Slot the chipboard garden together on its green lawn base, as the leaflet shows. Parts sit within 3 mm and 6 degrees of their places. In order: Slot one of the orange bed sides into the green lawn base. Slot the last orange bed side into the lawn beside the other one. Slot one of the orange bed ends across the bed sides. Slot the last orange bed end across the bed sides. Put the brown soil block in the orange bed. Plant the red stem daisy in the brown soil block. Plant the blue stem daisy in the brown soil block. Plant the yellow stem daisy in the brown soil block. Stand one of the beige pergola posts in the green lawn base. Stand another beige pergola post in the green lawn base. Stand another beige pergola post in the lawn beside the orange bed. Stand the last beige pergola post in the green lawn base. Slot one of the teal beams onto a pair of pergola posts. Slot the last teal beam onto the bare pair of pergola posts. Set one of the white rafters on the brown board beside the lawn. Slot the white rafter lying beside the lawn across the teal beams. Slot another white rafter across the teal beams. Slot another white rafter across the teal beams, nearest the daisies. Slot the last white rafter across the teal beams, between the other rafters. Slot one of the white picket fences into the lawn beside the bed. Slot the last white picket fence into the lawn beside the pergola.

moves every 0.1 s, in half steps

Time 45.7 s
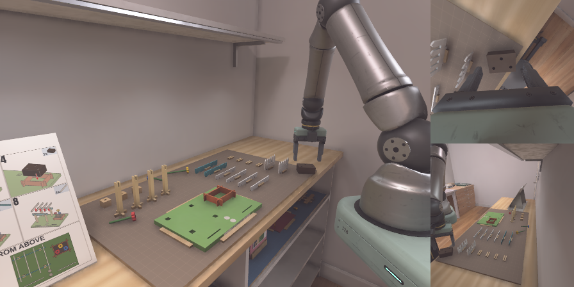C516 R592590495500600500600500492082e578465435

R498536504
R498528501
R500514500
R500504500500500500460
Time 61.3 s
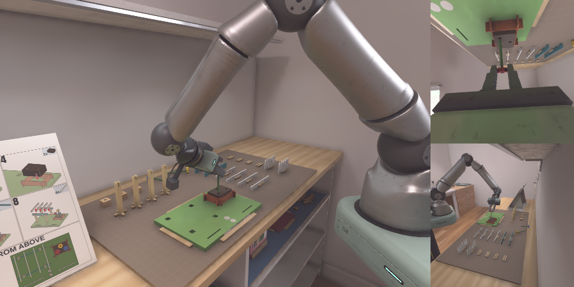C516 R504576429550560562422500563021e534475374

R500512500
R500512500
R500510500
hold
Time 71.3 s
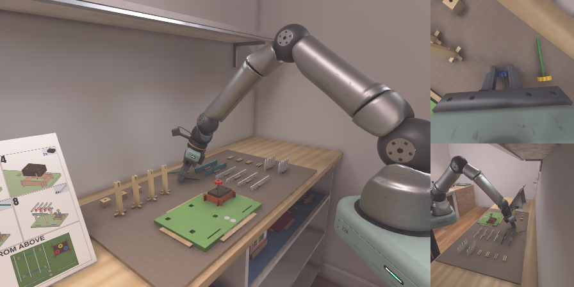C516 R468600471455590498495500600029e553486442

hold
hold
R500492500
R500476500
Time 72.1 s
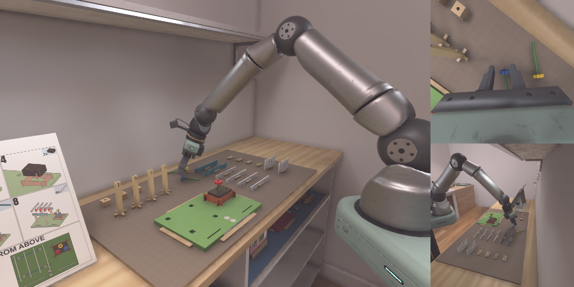C516 R468592471461592498495500600030e552481436

R504498499505498455500
R507498499506496447500
R508496501505496445500
R507496502505498445500
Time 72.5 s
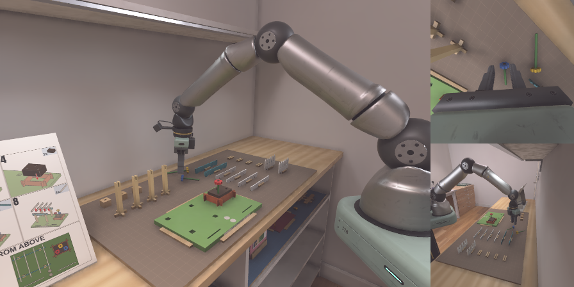C516 R470591471497600501492499600030e537488426

R507496502505498445500
R507496499505496445500
R507496499505496448500
R506496501504498456500
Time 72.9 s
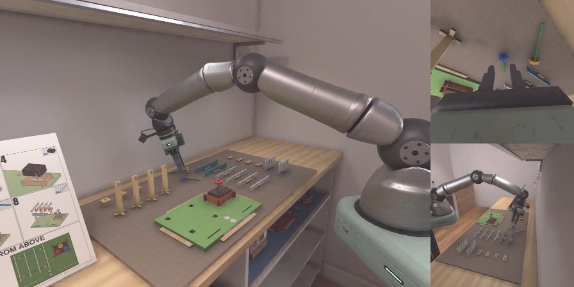C516 R471590471537593505489499599030e523508423

R504502499502498468500
R504508499500498480500
R503510500500500490500
hold
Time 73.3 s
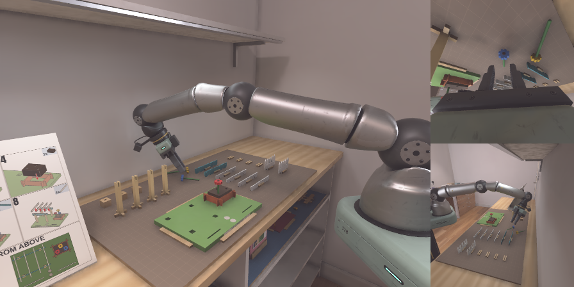C516 R472590471552585506488500599030e518524424

hold
hold
R498508504500504500500
R496520508500508500500
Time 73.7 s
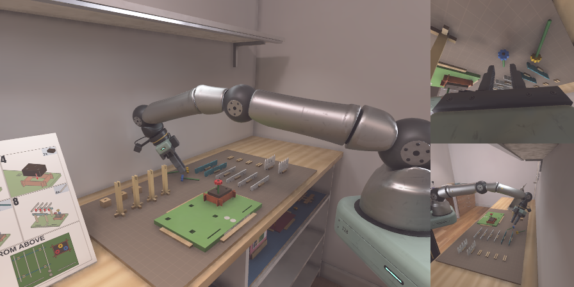C516 R471591472552585506489500599030e518526424

R498534507500506500500
R500540503
R500534500
R500524500
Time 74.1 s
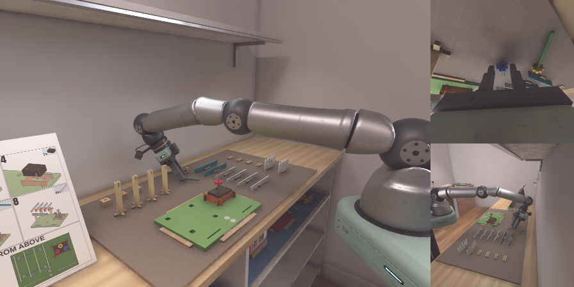C516 R471599473552585504492500600030e518534426

R500510500
hold
hold
R500500500500500500490
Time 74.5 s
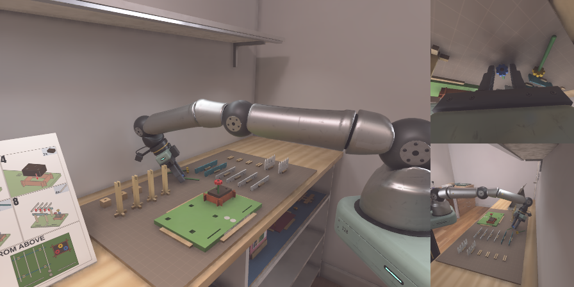C516 R471600473552585504492500600030e518535426

hold
hold
hold
hold
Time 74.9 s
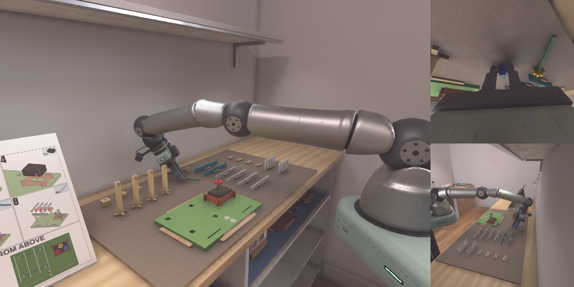C516 R471600473552585504492500600022e518535426

hold
hold
hold
R500486500
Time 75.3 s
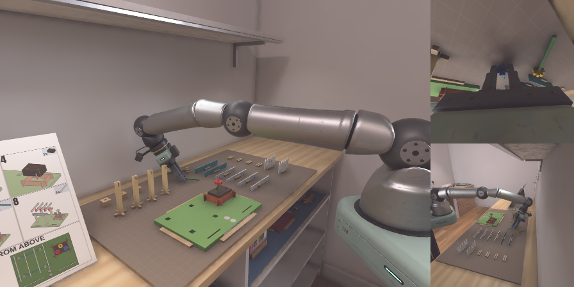C516 R471600473552585504492500600021e518535426

R500470500
R500458497498500501500
R503454498497500502500
R511458491490496510500
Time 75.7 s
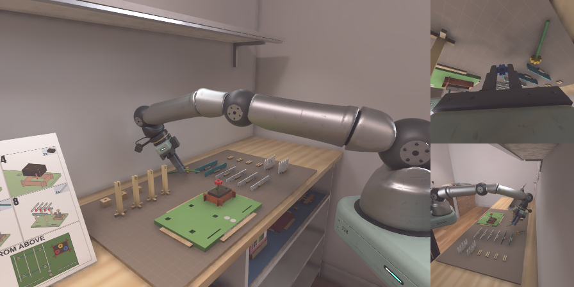C516 R472591472551586503492502600021e519528426

R521468478482490519500
R532470467475486527500
R537470460469484532500
R542470459467482536500
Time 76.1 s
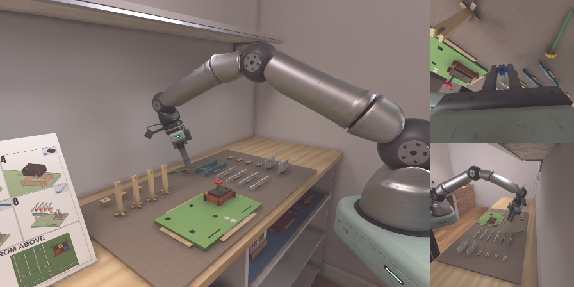C516 R479584465531594489478518596021e529498425

R542472457469480538500
R542472457473480539500
R541474458474482538500
R541474458475482540500
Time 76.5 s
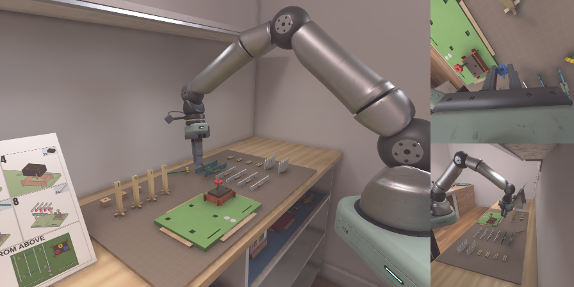C516 R488578455505596473458527586021e548478428

R541474458475480543500
R543474458478480543500
R542478459478482543500
R542480459479482545500
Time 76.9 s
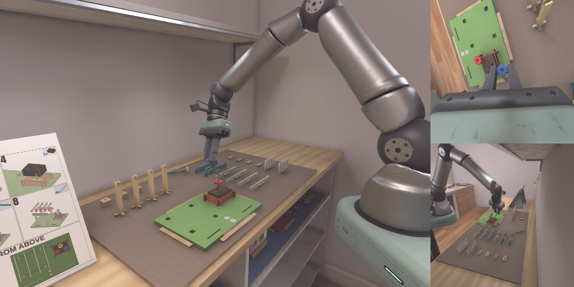C516 R497573446479588456437523575021e567467431

R541482462482484545500
R542486459483484546500
R540492461485484545500e563496522
R534506468487488538500
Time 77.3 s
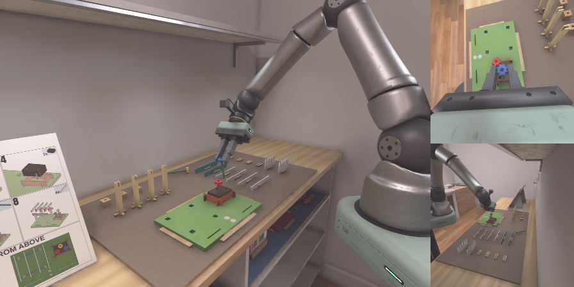C516 R506570437458571444424507565021e583464435

R524520476491492530500
R516526488496494518500
R506524495498498507500
R500516497
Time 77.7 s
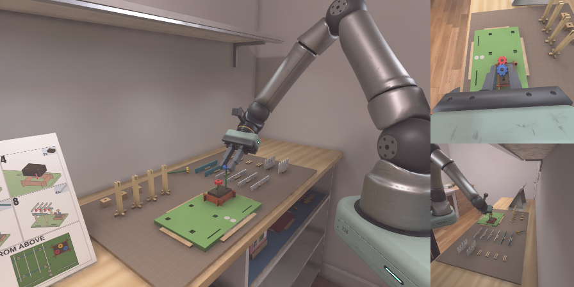C516 R508576435452564440422500563021e588468442

R500506500
hold
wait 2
R501502502
R501508502
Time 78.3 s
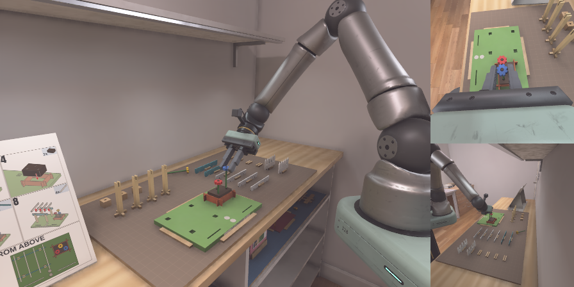C516 R509576435452564440422500563021e587469442

R500512500
R500510500
R500508500
R500506500
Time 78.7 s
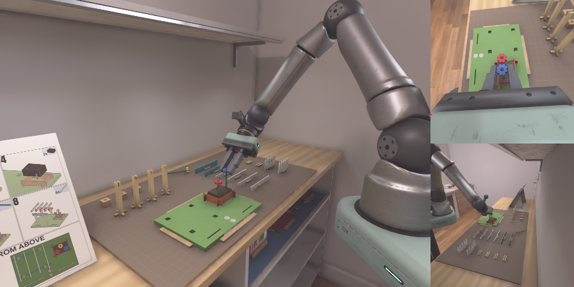C516 R509578435452564440422500563021e587470444

hold
hold
hold
R500500500500500500511
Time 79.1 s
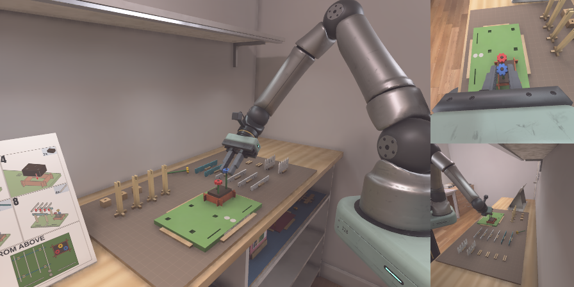C516 R509578435452564440422500563022e587470444

hold
hold
hold
R499490498
R498468497
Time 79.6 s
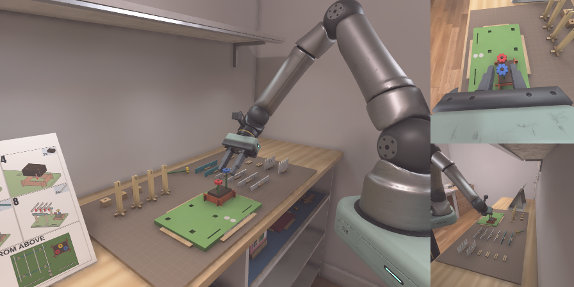C516 R509578435452564440422500563032e587470443

R498464497
R499480498
hold
hold
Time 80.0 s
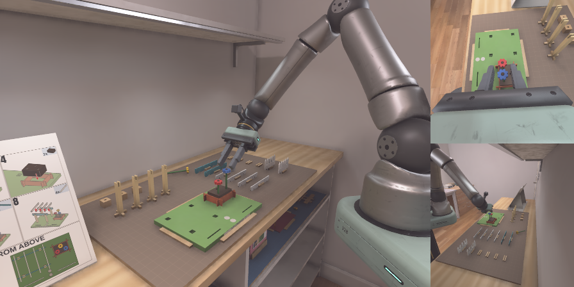C516 R508573435452564440422500563032e588467440

R500500500500500500477
hold
hold
hold
hold
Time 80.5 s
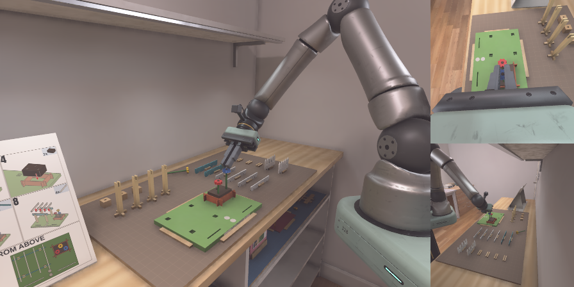C516 R508573435452564440422500563008e588467440

R500510500
R502520499
R500526500
R500528500
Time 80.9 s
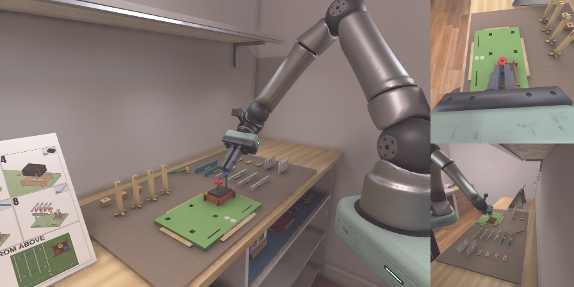C516 R508576434452564440422500563008e587469442

R500526500
R500522500
R500514500
hold
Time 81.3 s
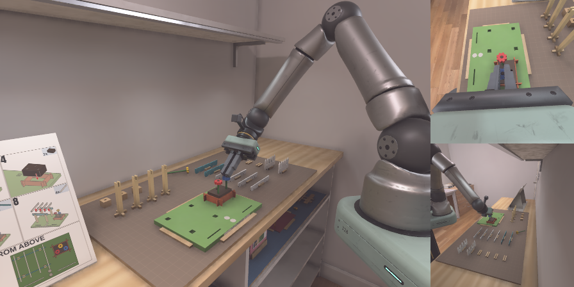C516 R508580435452564440422500563008e586471445

hold
hold
R500490503502500499500
R495476509502502496500
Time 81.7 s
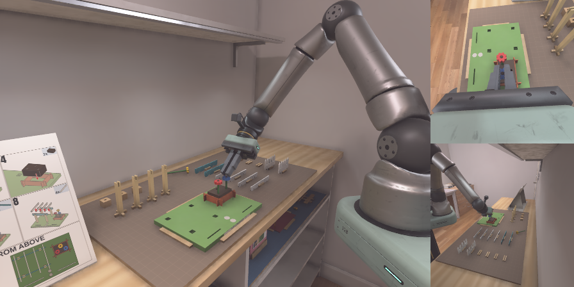C516 R508579435452564440422500563008e587471444

R479472532504512492500
R461478561507522487522
R448492582509528483500
R439508591508534481500
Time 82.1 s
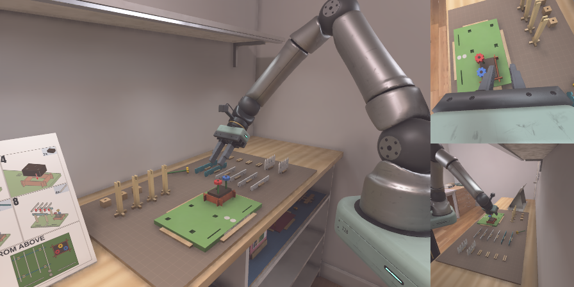C516 R499575449450573452434505575030e582468440

R439520597509536483500
R439524597510538484500
R440528595510538487500
R440532595510538490500
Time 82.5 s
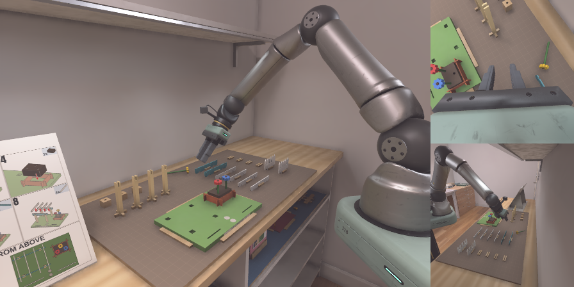C516 R486581470449581472459505591030e571474443

R442534594510538490500
R444534587509538493500
R453532576508532497500
R465528558506524498500
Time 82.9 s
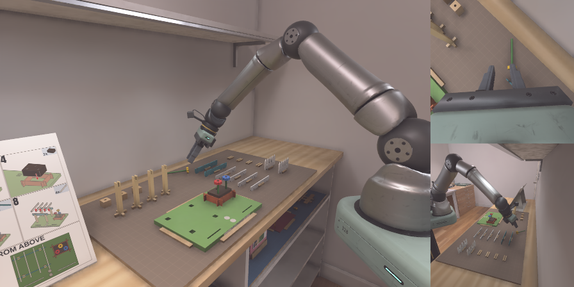C516 R475588488448585489483502598030e560483445

R478522537504516499500
R490518516503508500500
R498510507502504499500
hold
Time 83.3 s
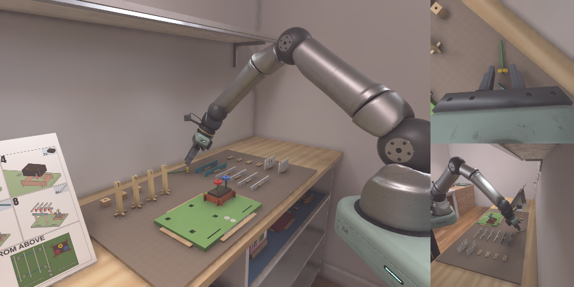C516 R472591492448585494489500599030e556487446

R500500500
hold
R500502500
R500508500
R502518499
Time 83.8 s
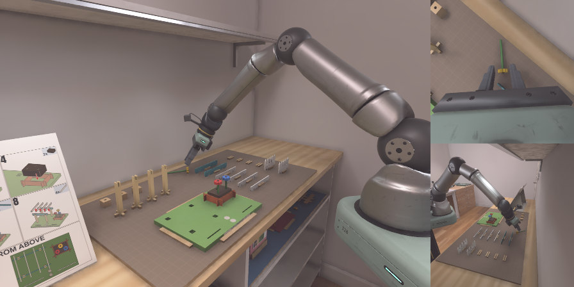C516 R472591492448585494489500599030e556487446

R500532500
R500540500
R500536500
R500522500
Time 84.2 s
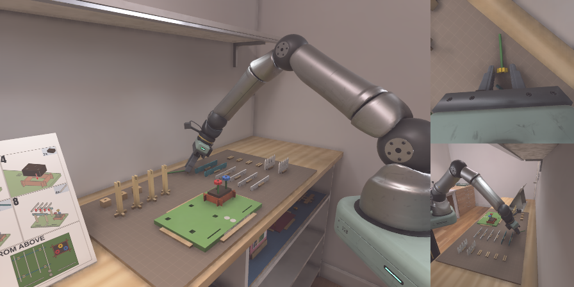C516 R472599492448585494489500599030e555492448

R500510500
hold
hold
R500500500500500500490
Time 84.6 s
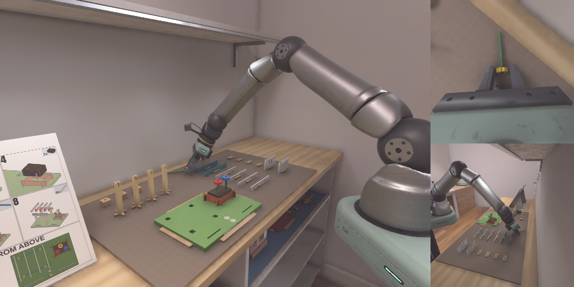C516 R472600492448585494489500599030e555492449

hold
hold
hold
hold
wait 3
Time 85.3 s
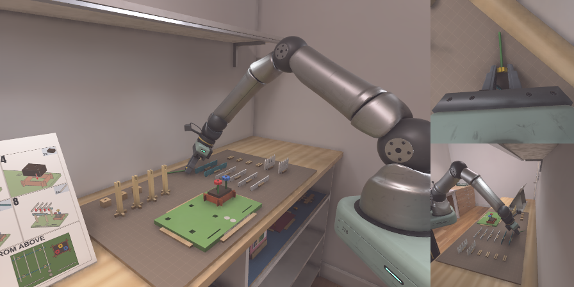C516 R472600492448585494489500599021e555492449

R500486500
R500470500
R502456499502500499500
R503452495501500494500
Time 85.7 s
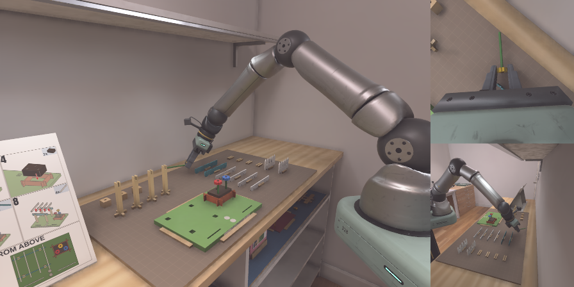C516 R473593492449586494489500599021e556489447

R511456479500500484500
R519466460503500472500
R528472442505500458500
R536472433504500451500
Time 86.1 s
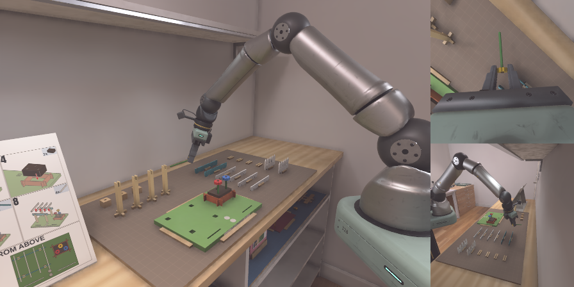C516 R478585482471596496489500599021e549480433

R540472431505500448500
R541474432506500447500
R540474431508500445500
R541476429506500447500
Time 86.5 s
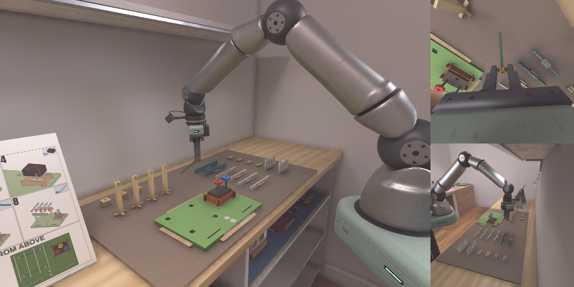C516 R486579467509600501489500599021e541476415

R541476429506500447500
R540476431505500445500e459518438
R538474429505500445500
R538474429506500447500
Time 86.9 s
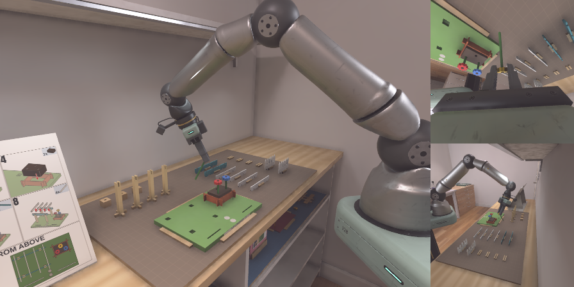C516 R495573451547588505489500599021e533479402

R538476429506500447500
R535478432506500449500
R528484442505500455500
R524492456503500465500
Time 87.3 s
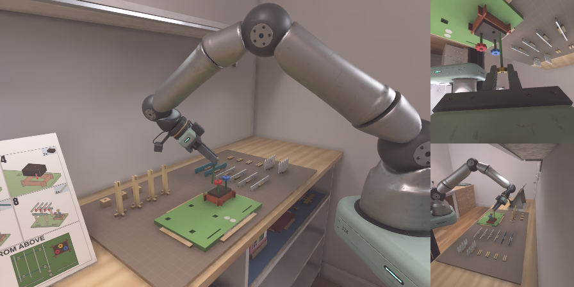C516 R502569438574566509489500599021e526484393

R513506474501500479500
R505514491
R502512499
hold
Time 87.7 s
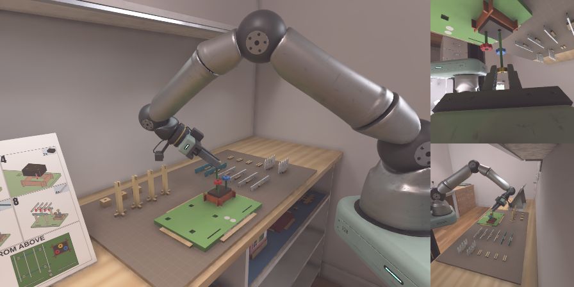C516 R503571436578562509489500599021e524487391

hold
hold
R500506500
R500512500
R500514500
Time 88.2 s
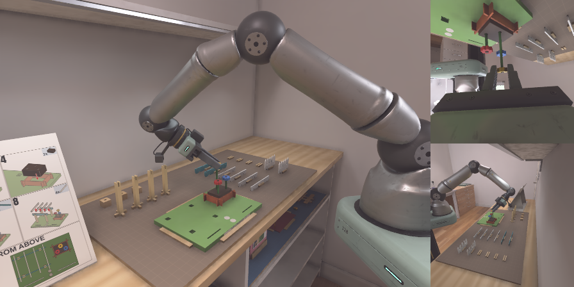C516 R503573436578562509489500599021e523488391

R500512500
hold
hold
hold
R500500500500500500512
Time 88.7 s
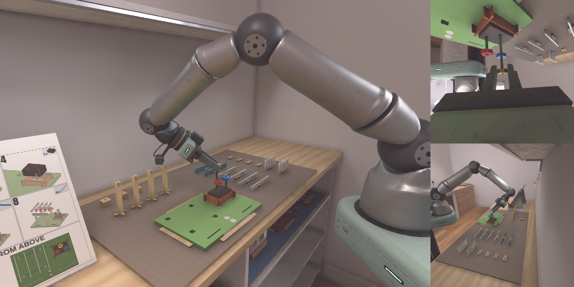C516 R503574436578562509489500599021e523489391

hold
hold
hold
R500490500
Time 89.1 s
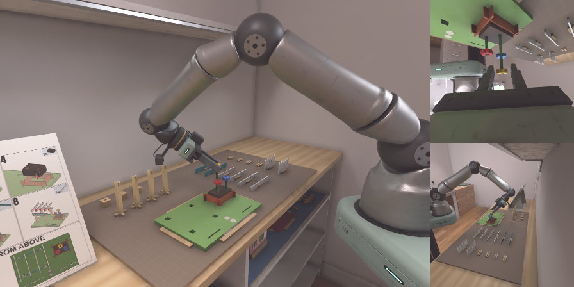C516 R503574436578562509489500599033e523489391

R500470500
R503464500
R503480500
R500494500
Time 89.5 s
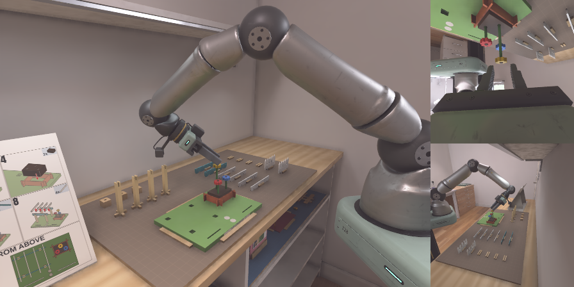C516 R504568436578562509489500599033e525486391

hold
R500500500500500500477
hold
hold
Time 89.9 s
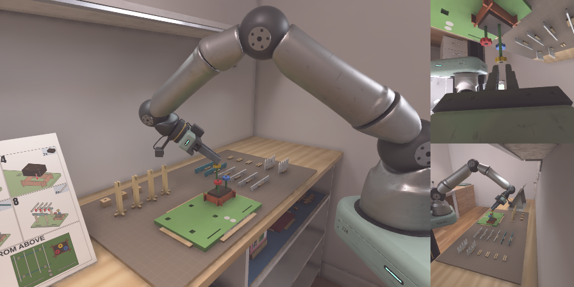C516 R504568436578562509489500599009e525486391

hold
R500506500
R500516500
R500524500
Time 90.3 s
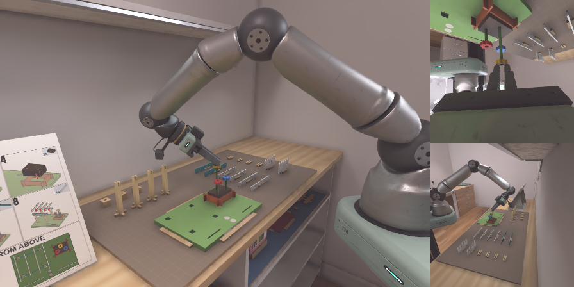C516 R504570436578562509489500599009e524487391

R500526500
R500526500
R500524500
R500518500
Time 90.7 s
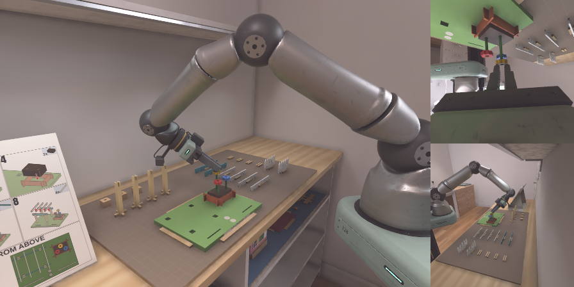C516 R504575436578562509489500599009e523489392

hold
hold
hold
hold
R498490501
